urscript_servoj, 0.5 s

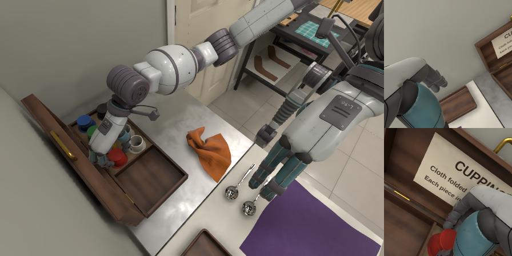R joints 50 28 -14 71 29 -69 4, 863 -398 76, 0 0 -100, 100 0 0, 40, tips 21 27 153, 30 86 155, 6 89 155. L joints 87 27 -69 109 47 -98 70, 682 -28 341, 0 0 -100, -100 0 0, 119, tips 22 14 152, 30 -130 154, 6 -130 154. Torso joints 554. Base. Camera 931 -65 674, -45 -32 -83, -68 73 8
servoj([0.8660, 0.4845, -0.2530, 1.2409, 0.5137, -1.2056, 0.0656]) # right
rq_move(169) # right
set_thumb([0.021, 0.027, 0.153]) # right
set_index([0.030, 0.086, 0.155]) # right
set_middle([0.006, 0.089, 0.155]) # right
servoj([1.5243, 0.4722, -1.1995, 1.9042, 0.8215, -1.7078, 1.2286]) # left
rq_move(0) # left
set_thumb([0.022, 0.014, 0.152]) # left
set_index([0.030, -0.130, 0.154]) # left
set_middle([0.006, -0.130, 0.154]) # left
set_torso([0.554])
set_base([0.000, 0.000, 0.0000])

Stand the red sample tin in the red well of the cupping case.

servoj([0.8576, 0.4798, -0.2542, 1.2247, 0.5108, -1.1820, 0.0604]) # right
rq_move(201) # right
set_thumb([0.022, 0.036, 0.152]) # right
set_index([0.029, 0.080, 0.153]) # right
set_middle([0.006, 0.084, 0.153]) # right
set_base([0.000, 0.000, 0.0001])
